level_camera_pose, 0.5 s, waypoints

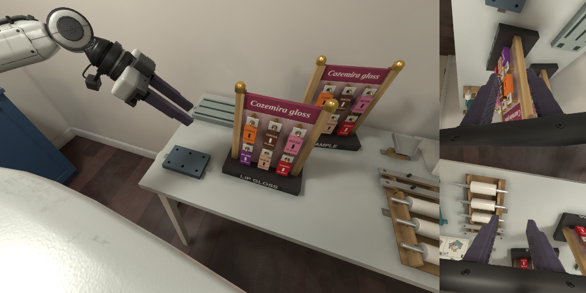R 413 244 83, 9 97 24, -94 0 34, 46. L -83 315 387, 67 74 6, -10 0 100, 46. Base. Head 28 49. Camera 558, 0 75 66, 100 0 0
R603561271509597524406500534046 L479579347567574506490500600046 B500500500 E500500

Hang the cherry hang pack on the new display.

done
